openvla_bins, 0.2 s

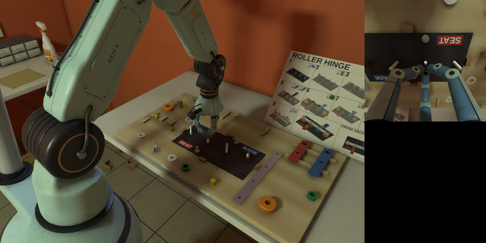R 92 36 947, 4 82 57, -31 -53 79, 8, tips 0 -11 146, 11 6 147, -10 6 146. Base. Camera 650, -4 -82 -57

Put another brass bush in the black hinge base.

128 131 130 128 128 128 0 128 128 128 128 128 128 128 128 128 128 128 128
